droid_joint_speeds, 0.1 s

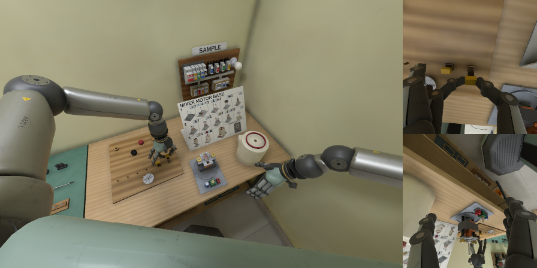R joints 91 70 -123 125 -37 -4 -29, 400 -207 947, 11 46 -88, -97 25 1, 126, tips 0 -76 145, 23 74 147, 0 74 147, -23 74 146. L joints 93 38 -124 99 -60 -3 -88, 498 241 903, -1 3 -100, 52 -85 -3, 16, tips 0 19 144, 23 -86 142, 0 -15 146, -23 -81 144. Torso joints 851. Base. Head 7 51. Camera 131 8 1572, 62 7 -78, 11 -99 0

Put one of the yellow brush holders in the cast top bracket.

[0.00, 0.00, 0.00, 0.00, 0.00, 0.00, 0.00, 0.00, 0.000, 0.000, 0.000, 0.000, 0.000, 0.000, 0.000, 0.000, 0.000, 0.000, 0.000, 0.000, 0.34, 0.12, 0.15, 0.29, -0.33, 0.17, 0.15, 0.99, 0.000, 0.000, 0.000, 0.000, 0.016, -0.003, 0.000, 0.000, 0.000, 0.000, 0.000, 0.000, 0.001, 0.000, 0.000, 0.00, 0.00, 0.00]
